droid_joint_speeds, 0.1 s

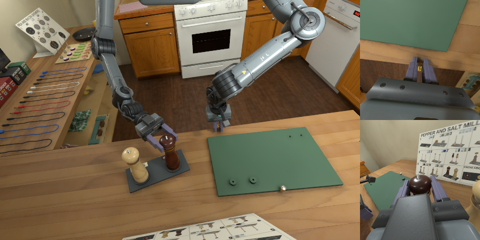R joints 23 14 -55 71 -11 16 23, 532 110 156, 48 87 -9, 87 -49 0, 55. L joints 36 48 -76 100 -70 -36 -31, 315 251 22, -6 3 -100, 30 -95 -4, 17. Torso joints 700. Base. Camera 898 328 686, -64 -28 -71, -29 95 -11

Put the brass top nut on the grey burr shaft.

[0.00, 0.00, 0.00, 0.00, 0.00, 0.00, 0.00, 0.52, -0.02, 0.40, 0.18, 0.54, 0.30, 0.16, -0.30, 1.00, 0.000, 0.000, 0.000, 0.00]
